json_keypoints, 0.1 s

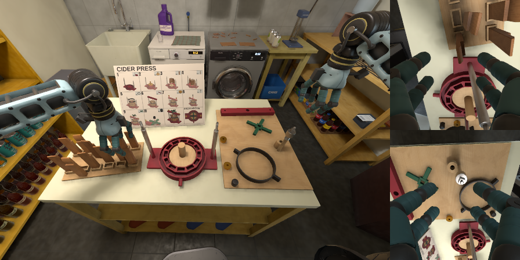R 499 -449 1104, 0 1 -100, -99 15 1, 45, tips 19 -30 131, 19 30 131, -19 30 131, -19 -30 131. L 476 209 1009, -1 1 -100, 99 -15 -1, 58, tips 19 36 131, 19 -38 131, -19 -38 131, -19 38 131. Base. Head -6 48. Camera 133 -10 1426, 67 -7 -74, -11 -99 0
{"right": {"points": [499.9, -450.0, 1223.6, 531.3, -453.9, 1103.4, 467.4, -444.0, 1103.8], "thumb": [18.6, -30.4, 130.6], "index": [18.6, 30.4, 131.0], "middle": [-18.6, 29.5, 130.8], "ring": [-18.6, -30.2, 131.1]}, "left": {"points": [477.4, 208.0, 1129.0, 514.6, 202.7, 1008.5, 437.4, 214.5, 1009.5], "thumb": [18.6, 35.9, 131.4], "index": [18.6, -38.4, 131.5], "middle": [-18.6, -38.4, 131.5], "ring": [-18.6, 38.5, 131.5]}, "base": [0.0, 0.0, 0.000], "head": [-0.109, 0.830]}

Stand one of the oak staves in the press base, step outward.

{"right": {"points": [500.0, -450.0, 1223.8, 531.3, -453.8, 1103.6, 467.5, -443.9, 1104.0], "thumb": [18.6, -31.2, 130.5], "middle": [-18.6, 29.9, 130.8], "ring": [-18.6, -29.7, 131.2]}, "left": {"points": [485.5, 193.4, 1113.5, 513.5, 195.0, 993.4, 456.3, 192.7, 993.7], "thumb": [18.6, 23.9, 131.4], "index": [18.6, -26.4, 131.5], "middle": [-18.6, -26.4, 131.5], "ring": [-18.6, 26.5, 131.5]}}
